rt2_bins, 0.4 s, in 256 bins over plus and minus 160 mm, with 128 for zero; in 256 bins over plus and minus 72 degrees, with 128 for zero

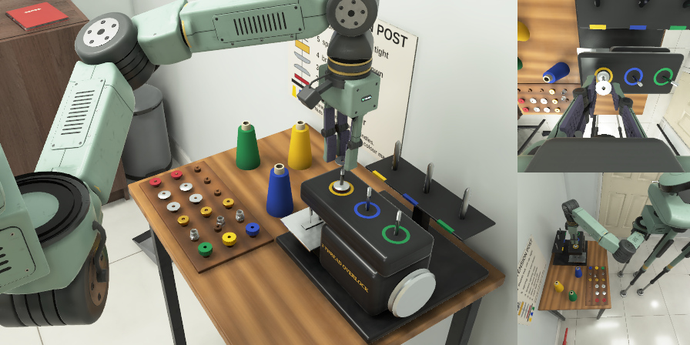R 700 49 213, 0 0 -100, -1 -100 0, 25. Base. Camera 220 -506 715, 40 70 -59, 85 -52 -3

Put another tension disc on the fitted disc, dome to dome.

0 128 128 124 128 128 128 214 128 128 128
